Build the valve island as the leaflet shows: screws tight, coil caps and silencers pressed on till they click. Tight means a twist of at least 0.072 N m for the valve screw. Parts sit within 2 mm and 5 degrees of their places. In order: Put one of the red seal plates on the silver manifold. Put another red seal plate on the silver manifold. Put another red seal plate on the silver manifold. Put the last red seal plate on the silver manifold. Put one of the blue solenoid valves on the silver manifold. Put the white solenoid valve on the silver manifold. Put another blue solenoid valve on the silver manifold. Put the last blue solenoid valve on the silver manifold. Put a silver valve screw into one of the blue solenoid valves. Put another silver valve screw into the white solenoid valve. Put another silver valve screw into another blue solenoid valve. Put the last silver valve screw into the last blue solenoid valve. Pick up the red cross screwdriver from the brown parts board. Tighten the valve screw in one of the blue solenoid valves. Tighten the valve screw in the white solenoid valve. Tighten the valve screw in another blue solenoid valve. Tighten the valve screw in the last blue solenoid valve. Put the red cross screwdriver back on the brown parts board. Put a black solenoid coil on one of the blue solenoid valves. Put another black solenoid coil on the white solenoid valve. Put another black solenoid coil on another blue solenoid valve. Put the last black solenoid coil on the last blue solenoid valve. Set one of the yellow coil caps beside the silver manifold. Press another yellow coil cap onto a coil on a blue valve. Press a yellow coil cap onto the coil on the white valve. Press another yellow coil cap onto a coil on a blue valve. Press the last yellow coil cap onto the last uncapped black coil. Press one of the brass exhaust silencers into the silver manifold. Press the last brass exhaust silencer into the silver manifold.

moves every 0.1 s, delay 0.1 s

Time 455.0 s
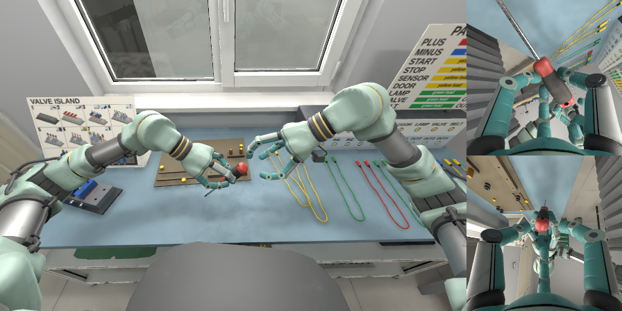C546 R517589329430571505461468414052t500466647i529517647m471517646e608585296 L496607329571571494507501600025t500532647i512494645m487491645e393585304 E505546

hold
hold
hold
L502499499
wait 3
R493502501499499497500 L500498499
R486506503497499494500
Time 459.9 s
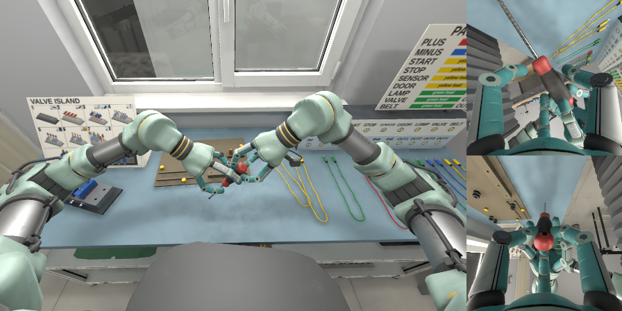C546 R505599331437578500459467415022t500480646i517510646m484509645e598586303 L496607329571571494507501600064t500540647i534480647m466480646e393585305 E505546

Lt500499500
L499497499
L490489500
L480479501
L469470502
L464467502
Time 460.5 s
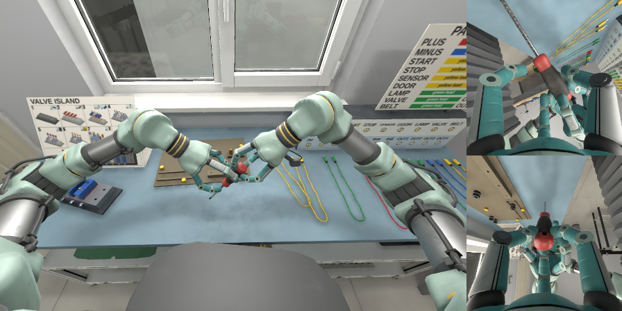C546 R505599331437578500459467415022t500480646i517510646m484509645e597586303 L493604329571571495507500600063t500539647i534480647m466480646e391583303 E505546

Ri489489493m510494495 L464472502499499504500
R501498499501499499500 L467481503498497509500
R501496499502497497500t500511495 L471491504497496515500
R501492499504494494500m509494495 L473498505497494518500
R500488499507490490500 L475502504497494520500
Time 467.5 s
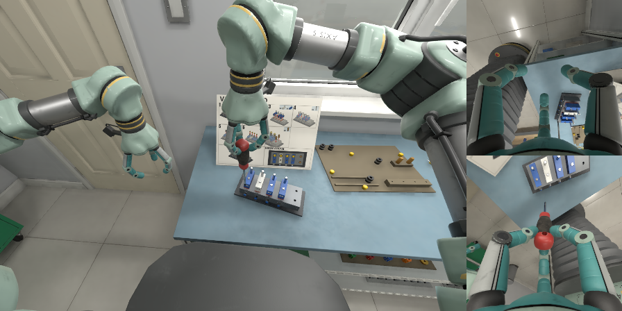C546 R505577331500600500535500406022t500480646i517509646m484509645e573530315 L440604338500600501475500597063t500539647i534480647m466480646e381553300 E505546

hold
hold
R501499501500492500500
R503499503500482499500
R504500506501471499500
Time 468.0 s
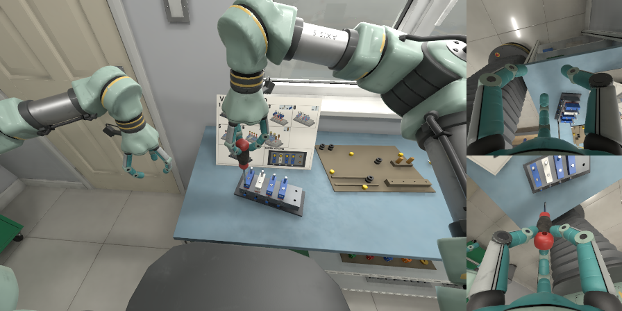C546 R505577332500600500540500408022t500480646i517509646m484509645e573530315 L440604338500600501475500597063t500539647i534480647m466480646e381553300 E505546

R505500507501464499500
R505501508501460499500
R505501508500459498500
R505501509500459498500
R505501509500458498500
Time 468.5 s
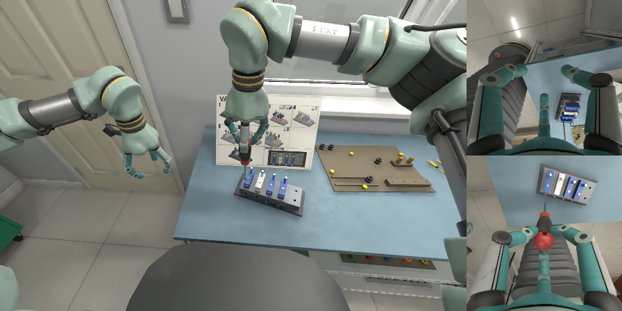C546 R507578336503600501584499445022t500480646i517509646m484508645e573526314 L440604338500600501475500597063t500539647i534480647m466480646e380553300 E505546

R505501509500458498500
R505501509500458498500i483488490m515489490
R505500509499458498500e496497500
R505501509499458497500
R505501508499458497500
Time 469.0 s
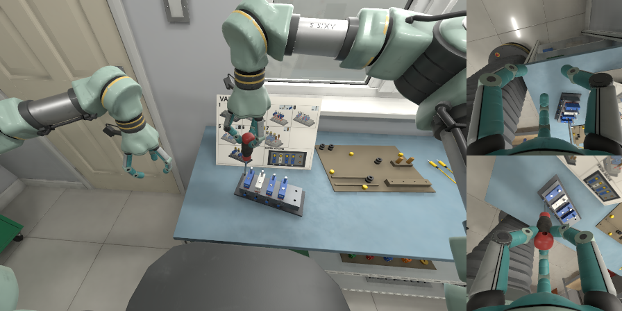C546 R509579340504600502600495509021t500480646i517509645m484508645e572522313 L440604338500600501475500597063t500539647i534480647m466480646e380553300 E505546

R505501508499459497500
R505500508499459497500
R505501509498458497500
R505501509498458497500
R505501509498458497500
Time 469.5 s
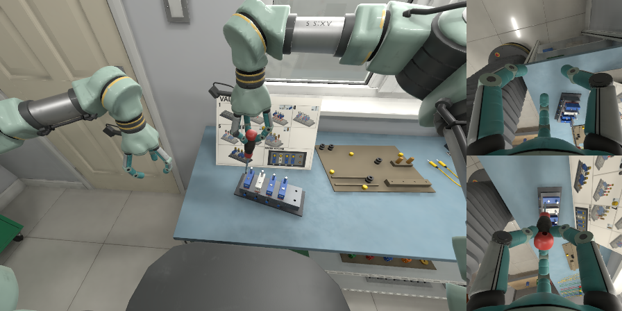C546 R511580345507600504573492568021t500480646i517509645m484508645e571520312 L440604338500600501475500597063t500539647i534480647m466480646e380553300 E505546

R505501508498458497500
R505501508497458497500i484488491
R505501508497459497500
R505501508497460496500
R504502507498463497500
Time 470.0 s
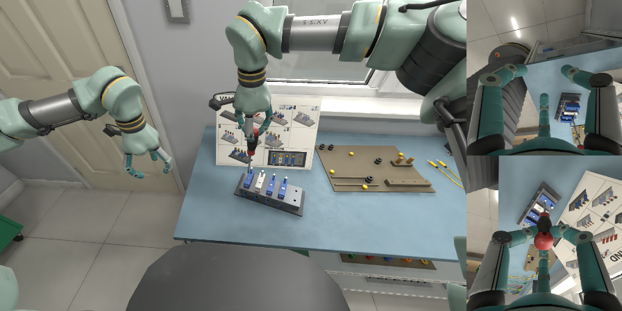C546 R513581350509599505516494599021t500481646i517509646m484508645e569518312 L440604338500600501475500597063t500539647i534480647m466480646e380553300 E505546

R504504505498469497500
R503510503499481498500e498511505
R503515502499491499500t500516492i485488491m515490491e499515506
R502513500500498500500
hold
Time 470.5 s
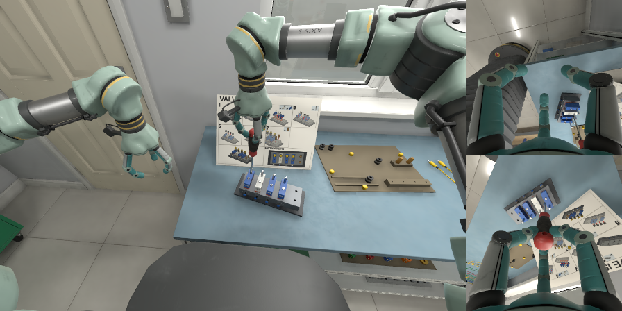C546 R514586352511599505480497598021t500481646i517509646m484508645e568520313 L440604338500600501475500597063t500539647i534480647m466480646e380553300 E505546

hold
hold
hold
hold
hold
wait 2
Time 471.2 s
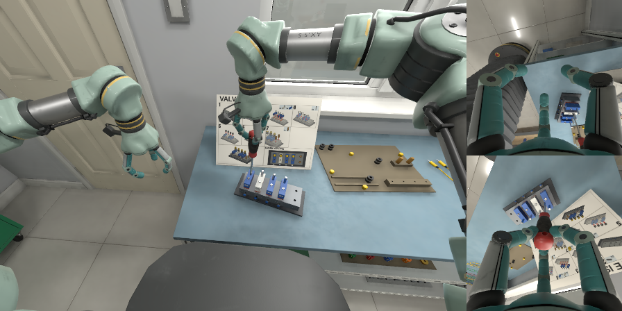C546 R514587352511599506481496598021t500481646i517509646m484508645e569521313 L440604338500600501475500597063t500539647i534480647m466480646e380553300 E505546

R500501498499500501500
R499503498499500502500
R500505499
R501505499
R501503499500500501500
hold
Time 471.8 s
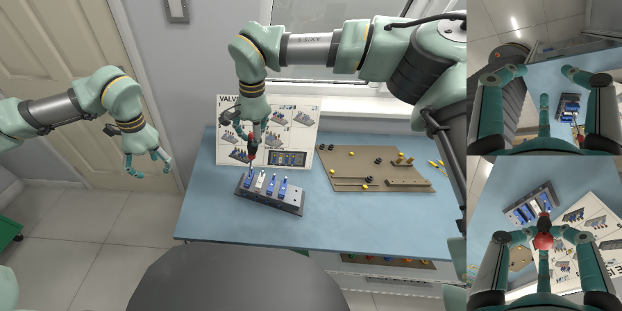C546 R513589352509599505481497598021t500481646i517509646m484508645e569522314 L440604338500600501475500597063t500539647i534480647m466480646e380553300 E505546

hold
hold
R501499497501500500500
R500501496502500500500
R500503496
R500505497501501500500
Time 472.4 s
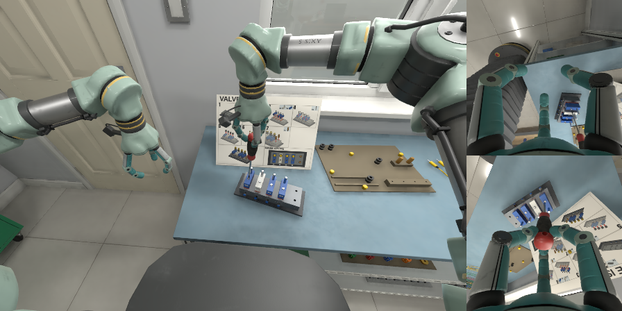C546 R513589352508600505481497598021t500481646i517509646m484508645e570523314 L440604338500600501475500597063t500539647i534480647m466480646e380553300 E505546

R501504498500511500500
R501503499500524500500
R501503500500542501500m516491490
R501503501500555501500
R501503501499564501500
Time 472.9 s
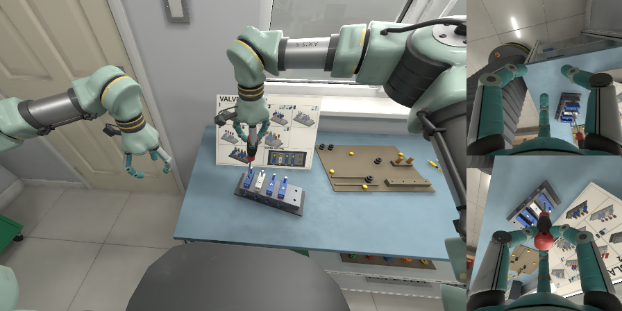C546 R513590352510599505507495600021t500481646i517509646m484508645e569524315 L440604338500600501475499597063t500539647i534480647m466480646e380553301 E505546

R502502501499567500500t500517492i484487490m517490490
R502502500500568500500i483487489m518489489
R503503499500567500500t500517491e501517505
R503503499500567501500
R504502499500567501500
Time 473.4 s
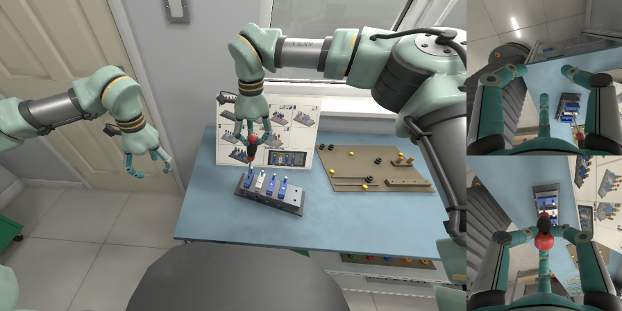C546 R513590352509599495583495555021t500481646i517509646m484509645e567528316 L440604338500600501475500597063t500539647i534480647m466480646e381553300 E505546

R504502499500568500500
R503502499500568500500t500518491i482486488m519488488
R503502499500568500500
R503502498500567500500e514520501
R503502497500567500500
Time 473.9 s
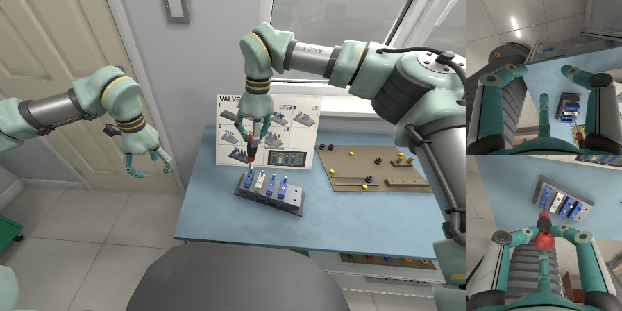C546 R514591352499600490584495446021t500481645i517509646m484509645e572534317 L440604338500600501475500597063t500539647i534480647m466480646e380553300 E505546

R503502497501567500500
R502502497501567500500
R502502497500567500500
R502502496500568500500e506519501
R501502496500568499500i481487488m519489488e503519501
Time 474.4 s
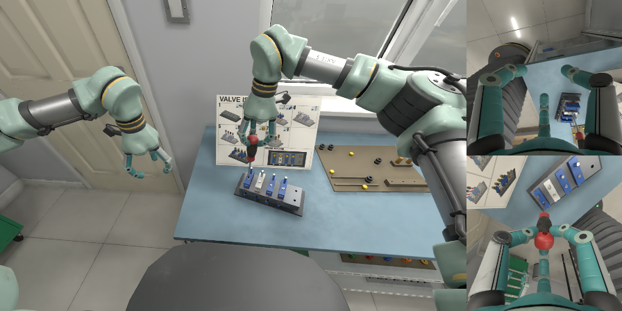C546 R514591352492600496505496400021t500481645i517508646m484509645e579542317 L440604338500600501475500597063t500539647i534480647m466480646e380553300 E505546

R500502496500568499500e499518502
R500502497499567499500e495518503
R500502497499567500500
R500502497499567500500
R499502497500567500500
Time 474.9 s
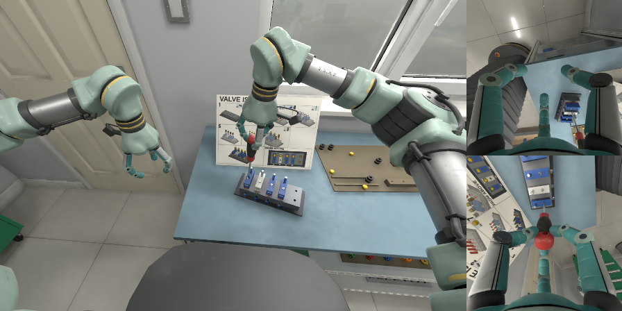C546 R514591351493600505411496455021t500481645i517508646m484509645e579549317 L440604338500600501475500597063t500539647i534480647m466480646e380553300 E505546

R499502498499566499500
R499502498499560500500e488503503
R499501499499551500500
R500499498500532499500
R501496498499513499500
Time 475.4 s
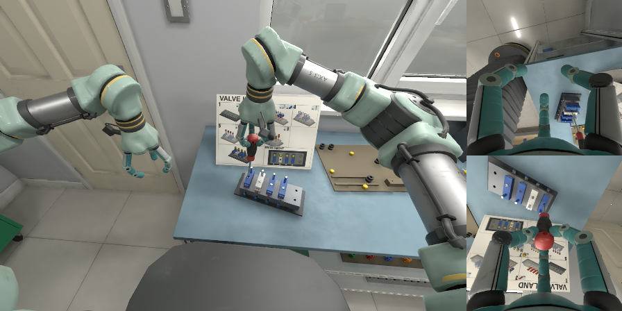C546 R514590351500600509413495548021t500481645i517508646m484509645e576550318 L440603338500600501475500597063t500539647i534480647m466480646e381552300 E505546

R502495498500488500500
R502496498500468500500i480488488
R503497498500449500500
R503498498500438499500
R503498499500432500500
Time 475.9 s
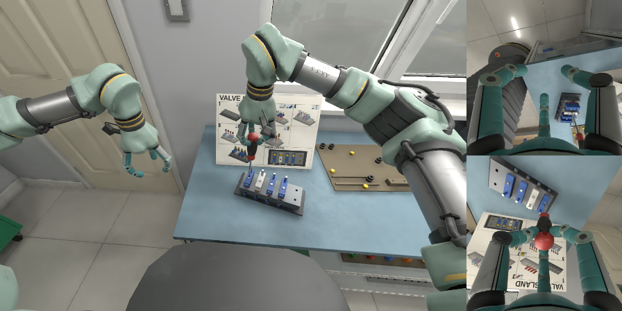C546 R514589351499600509407496538021t500482645i517509646m484508645e577548317 L440603337500600501475500597063t500539647i534480647m466480646e381552300 E505546

R502498500500430500500t500516492i481487489
R502499501500430500500
R502499500500430500500i482488489m519490488
R502498500500430500500
R502498501500429500500e493488501
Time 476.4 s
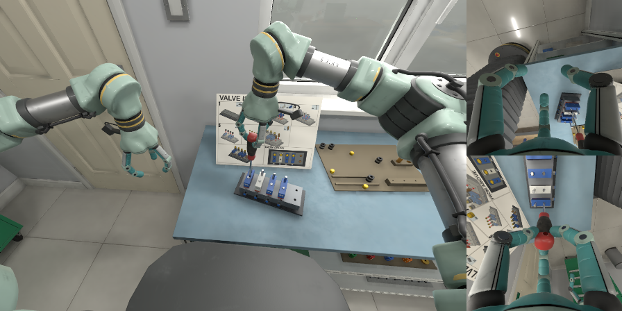C546 R514589351492600502430496429021t500482645i516509646m483508645e580542316 L440603338500600501475500597063t500539647i534480647m466480646e380552300 E505546

R501498501501429500500
R500499501501429500500t500515493i483488490m519491489
R500499500501430500500
R499499500500430500500
R499499500500430500500
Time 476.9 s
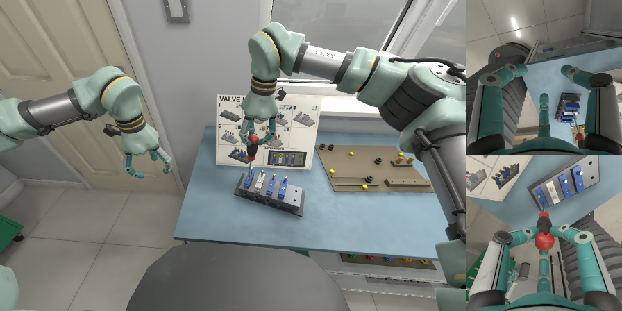C546 R514590352494600494533496406021t500482645i516509646m483509645e576537316 L440604338500600501475500597063t500539647i534480647m466480646e380553300 E505546

R499499500500429500500
R499498499500429500500
R499498498501429500500t500514493i484489490m518492489
R499498498501430500500e489492500
R499498497500430500500
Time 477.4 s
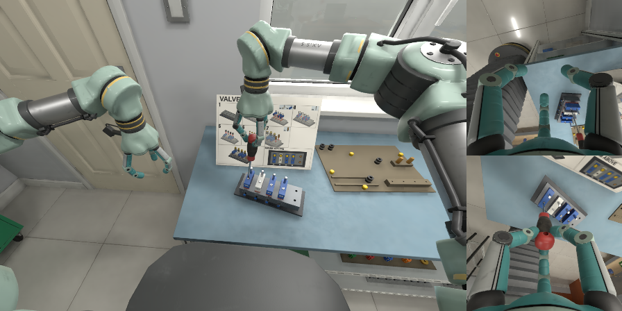C546 R514590352503600492599496488021t500482645i517509646m484509645e570529316 L440604337500600501475500597063t500539647i534480647m466480646e380553300 E505546

R500499497500429500500
R500499497500431500500
R500499497500443500500
R500499497500458500500
R501499498500476500500i482489490m519491489
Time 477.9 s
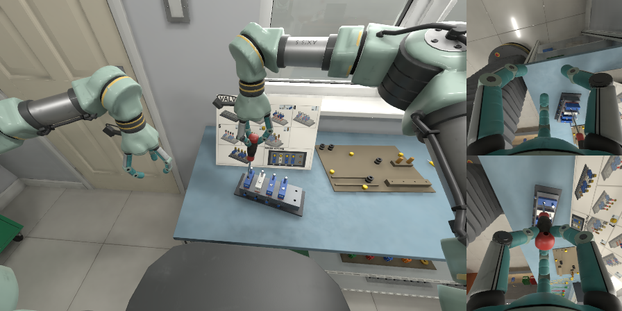C546 R513590352508600499559496581021t500482645i517509646m484509645e568525315 L440604338500600501475500597063t500539647i534480647m466480646e380553300 E505546

hold
hold
hold
R500498498501501499500
R500497497502500498500
R500497497502500498500
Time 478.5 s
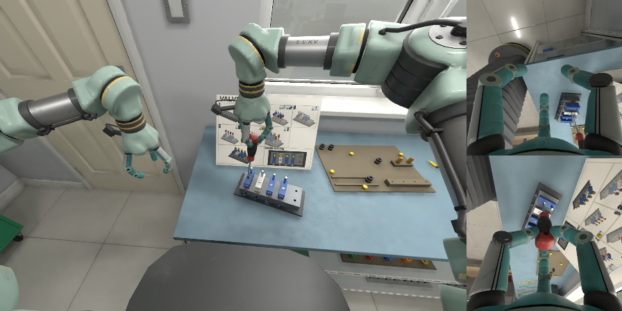C546 R513590352509600501541496591021t500482645i516509646m484509645e568524314 L440604338500600501475500597063t500539647i534480647m466480646e380553300 E505546

hold
hold
R501497496502500500500
R500496494503500500500
R500496496503500500500t500513494i482490490m519492488
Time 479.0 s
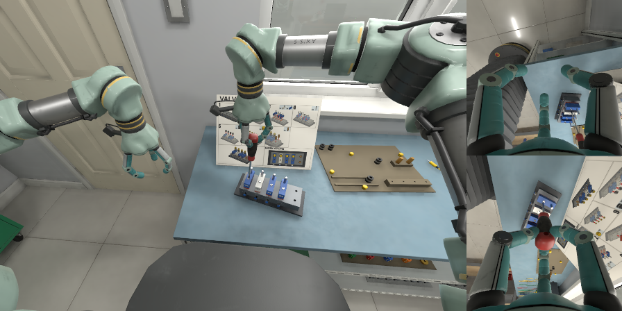C546 R513589351511599503541493591021t500482645i517509646m484509645e568523314 L440604338500600501475500597063t500539647i534480647m466480646e380553300 E505546

R501497499
R501498501
hold
hold
hold
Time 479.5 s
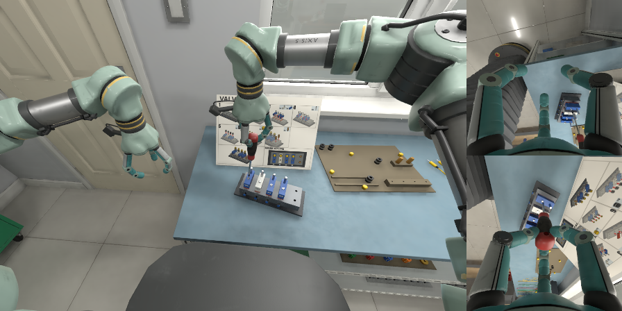C546 R513589351511599505541491591021t500482645i516509646m483509645e568522314 L440604338500600501475500597063t500539647i534480647m466480646e380553300 E505546

R502500500499500500500
R502502501498500501500
R502504501
R501505500499502500500
R501504499500511500500
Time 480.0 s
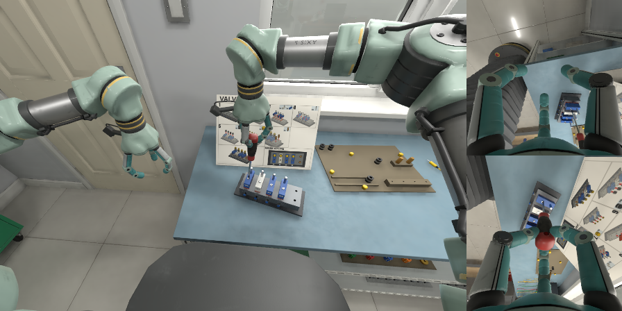C546 R513590352510599504541493591021t500483645i516509646m483509645e568523314 L440604338500600501475500597063t500539647i534480647m466480646e380553300 E505546

R501502499500524500500t500512494i482490490m520492488
R502501500500542500500
R502501501500558500500e494513505
R503501501500567500500
R503501501500571500500
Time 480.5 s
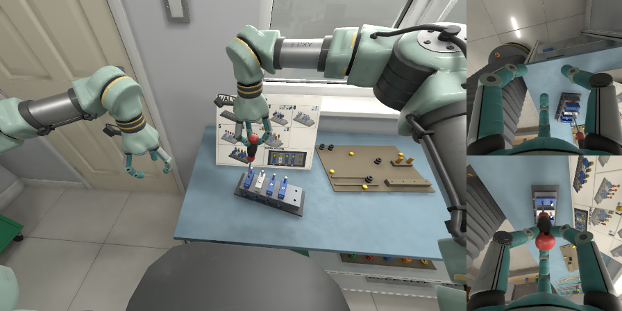C546 R513591352511599499577493564020t500483645i516510646m484510645e567526315 L440604338500600501475499597063t500539647i534480647m466480646e381553301 E505546

R504501500500571500500i481490490m521491488
R504501499500571500500
R505501499501571500500
R505501498501571500500e514520502
R504501498501571501500
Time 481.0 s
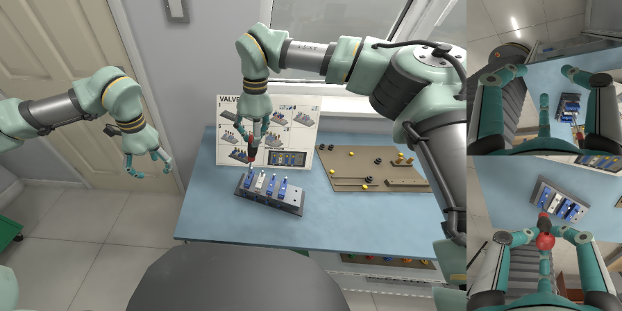C546 R514591353504599490591492460020t500483645i516510646m484510645e569531317 L440604338500600501475500597063t500539647i534480647m466480646e381553300 E505546

R503501497500571501500
R503501497500572500500
R503501496500572500500t500511495i482492490
R502501496501571500500
R502501496501571500500e511521500
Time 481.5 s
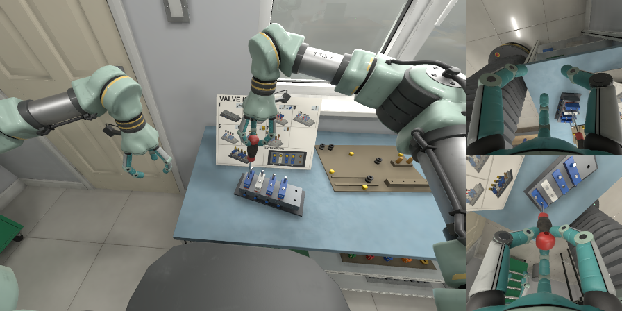C546 R515590352493600494493493400020t500483645i516509646m484510645e576539317 L440604338500600501475500597063t500539647i534480647m466480646e380553300 E505546

R501501496500571500500e507522501
R501501497500571500500e504521501
R500501497500571500500t500513494i483490490m516490490
R500501497500571500500
R499501497500572500500
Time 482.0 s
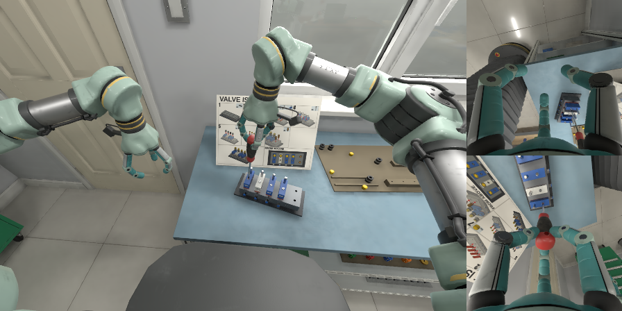C546 R514591351491600503408493461020t500483645i516509645m484510645e580547317 L440604338500600501475500597063t500539647i534480647m466480646e380553300 E505546

R499501498500570500500t500512494
R499501498500563499500m516491491
R499500498500552499500
R500498499500533500500
R501495499500513500500
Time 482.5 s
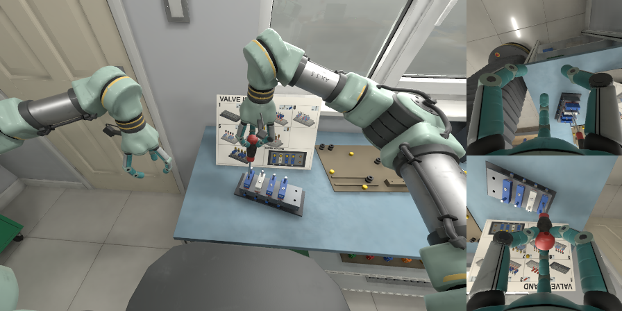C546 R514591351498600509416494554020t500483645i515509645m483509645e577551318 L440604338500600501475500597063t500539647i534480647m466480646e380553300 E505546

R502495499500488500500
R503495498500467499500e503497499
R503497498500449499500e506496498
R503498499500438500500
R503498500500432500500
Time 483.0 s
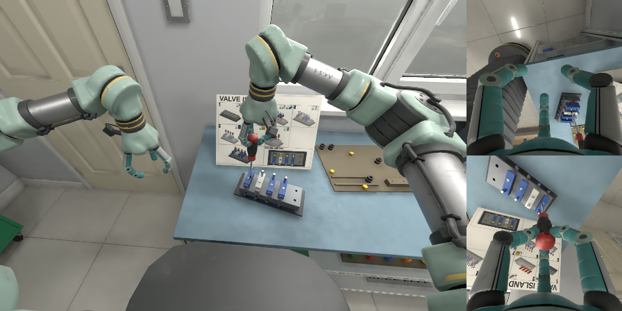C546 R514589351496600507402494519020t500483645i516510645m484509645e577550317 L440604337500600501475500597063t500539647i534480647m466480646e380553300 E505546

R503499501500430500500
R502498501500430500500
R502498501500430501500
R501498501500430501500
R501498501501429500500
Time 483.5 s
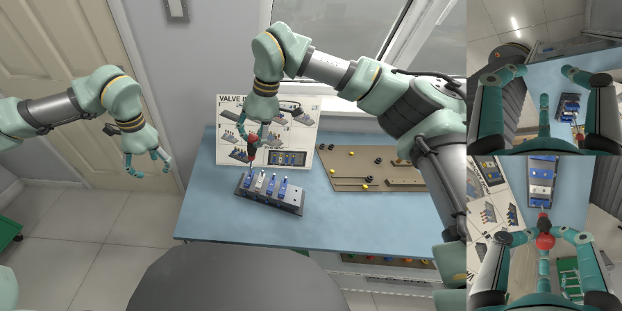C546 R515589352491600498438493422020t500483645i516510645m484510645e579543316 L440603338500600501475500597063t500539647i534480647m466480646e380553300 E505546

R500498501501429500500
R500498501501429500500
R500499500500430500500e482488503
R499498500500430500500
R499499499500430500500
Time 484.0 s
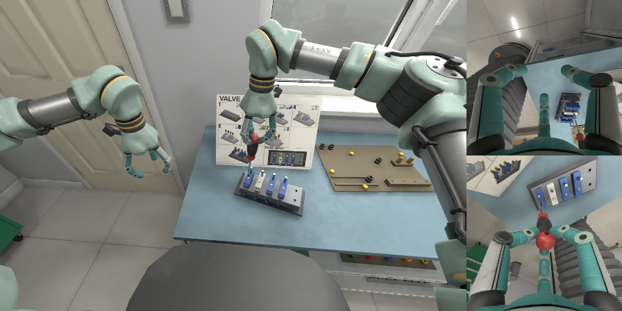C546 R514589352496600492533494406020t500483645i516510645m484510645e575535316 L440604337500600501475500597063t500539647i534480647m466480646e380553300 E505546

R499498499501429500500
R499499498501429500500
R498498498500429500500
R499498498500430500500
R499498497500430500500
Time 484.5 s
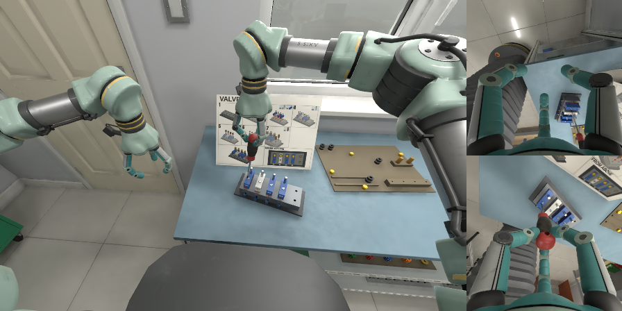C546 R514590352506600494600494499020t500483645i516510645m484510645e569529316 L440604337500600501475500597063t500539647i534480647m466480646e380553300 E505546

R500498497500430500500
R500499496500431500500e500495499
R500498497500443500500e502498499
R501499497500458500500
R501499498500477500500
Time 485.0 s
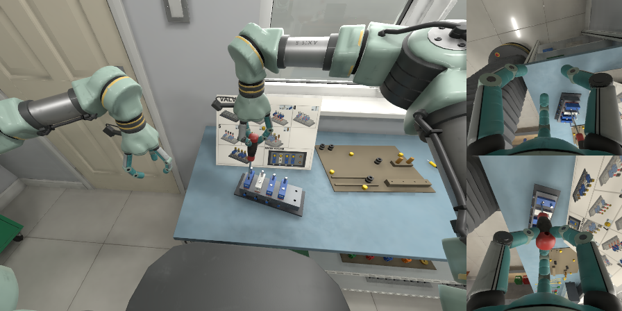C546 R513590352509600501559494581020t500483645i516510645m484510645e569525315 L440604338500600501475500597063t500539647i534480647m466480646e381553300 E505546

R501499498500490500500
hold
hold
R501498497502500501500
R502497497504500501500
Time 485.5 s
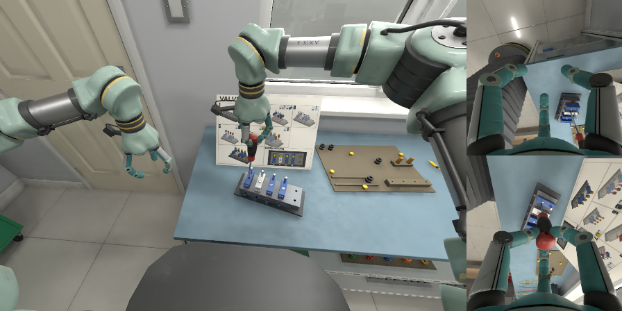C546 R513590352508600503541494591020t500483645i516510645m484510645e569524314 L440604338500600501475500597063t500539647i534480647m466480646e380553300 E505546

R502497497504500501500
hold
hold
hold
R500498497501500499500
R499498495502500499500
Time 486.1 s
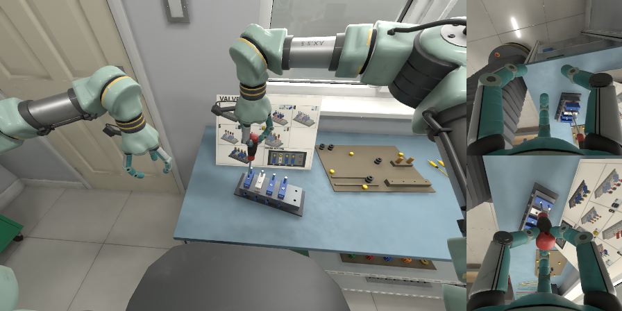C546 R513589352507599507541491591020t500483645i516510645m484510645e571524314 L440604338500600501475500597063t500539647i534480647m466480646e380553300 E505546

R499500495
R500503496501502500500
R501503498500511500500
R500502500500524500500
R499500501500542500500
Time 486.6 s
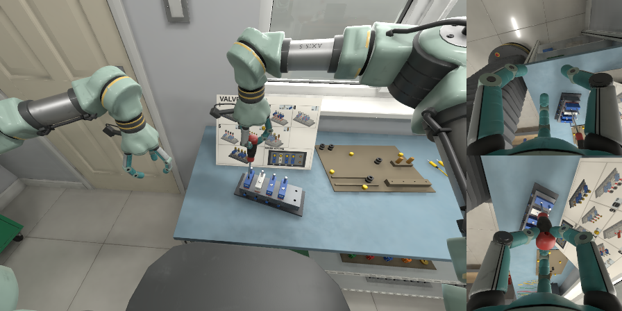C546 R513590350509599509542489590020t500483645i516510645m484510645e571524314 L440604338500600501475500597063t500539647i534480647m466480646e380553300 E505546

R499499502500557500500
R500498503500567500500
R500498503500570500500
R502498503500570501500
R502498502501570501500e498516505
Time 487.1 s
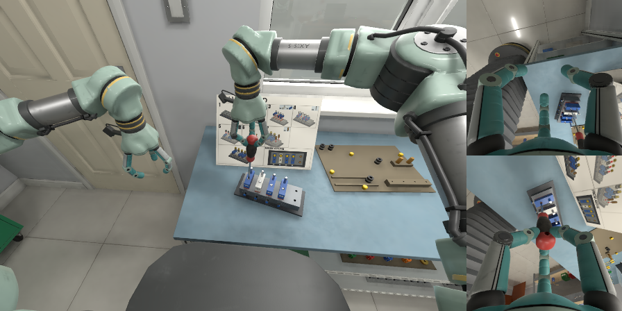C546 R512590352512599498596488524020t500483645i516510645m484509645e566527316 L440604338500600501475500597063t500539647i534480647m466480646e381553300 E505546

R504499502501570500500
R504499501501571500500
R505499501501570500500
R505499500501570501500
R506499500501570501500e514521503
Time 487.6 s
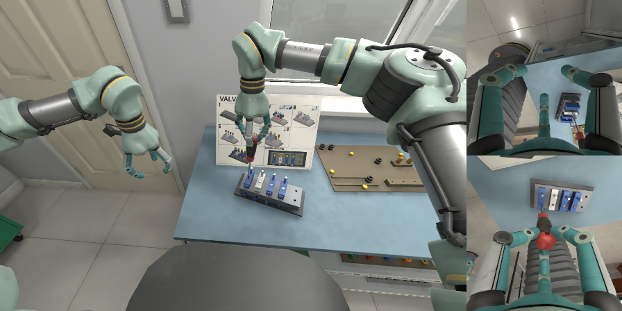C546 R513590353504599489564489424020t500483645i516510645m484509645e568533317 L440604337500600501475500597063t500539647i534480647m466480646e381553300 E505546

R506499499501571500500
R505499498500571500500
R505499496500571500500
R504499495500570500500
R504499495501570500500
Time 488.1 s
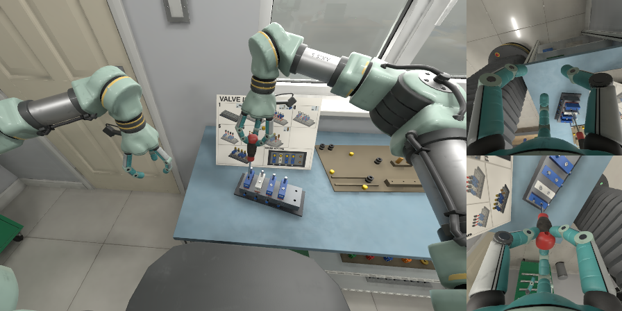C546 R514590353493599492461490409020t500483645i516509645m483509645e576542317 L440604338500600501475500597063t500539647i534480647m466480646e380553300 E505546

R502499495500570500500e507521500
R502499495500571500500e503521501
R500499494500571500500e500520501
R500498494500569500500e496515502
R499499495500562500500e493512503
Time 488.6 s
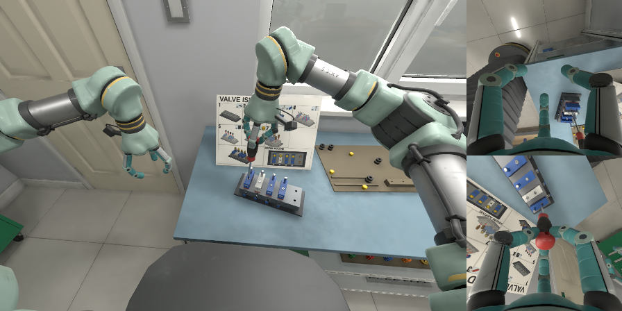C546 R515591352490599503401490494020t500483645i516509645m483509646e580551317 L440604338500600501475500597063t500539647i534480647m466480646e380553300 E505546

R499498496500551500500e492508503
R500495497500532499500e492502503
R501493498500512499500i483492490e495499502
R502493499500488500500e500494500 Le503500502
R502496500500468500500
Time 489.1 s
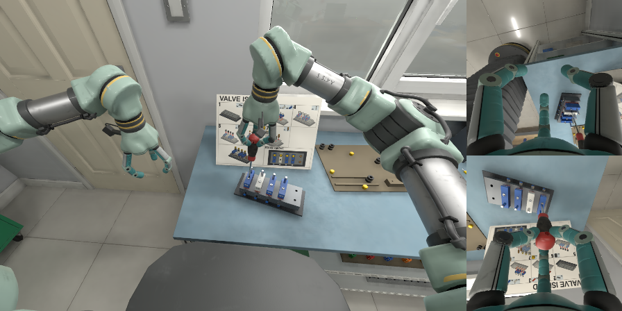C546 R515589351495599509420490559020t500484645i516509645m483509646e578554317 L440604338500600501475500597063t500539647i534480647m466480646e380553300 E505546

R503498501499449500500m518492490
R503498502500437500500
R502498503500432500500
R501498503500430500500
R499498503500430500500
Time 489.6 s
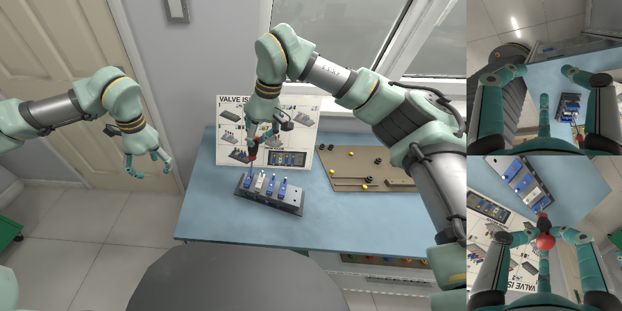C546 R515589352490599502401491487020t500484645i516510645m483509646e580549317 L440604338500600500475500597063t500539647i534480647m466480646e380553300 E505546

R498498503500429500500e487483501
R498499502501430500500
R498499501500430500500
R497498500500430500500
R497498500500429500500
